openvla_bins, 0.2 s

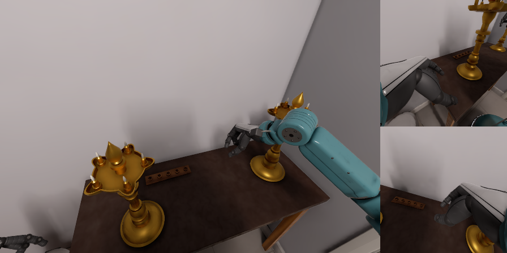R 135 77 547, -45 74 50, -13 -61 78, 14, tips 15 27 124, 15 68 126, 6 44 74. L -392 334 389, 67 57 48, 5 61 -79, 48, tips 15 -4 125, 15 -90 126, 6 -44 74. Base. Head -18 38. Camera 651, 0 -79 -62

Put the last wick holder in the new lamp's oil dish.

138 154 128 128 141 136 38 128 128 128 128 128 128 128 128 128 128 128 128 128 128 128 127 128 128 128 128 128 128 128 128 128 128 128 128 128 128
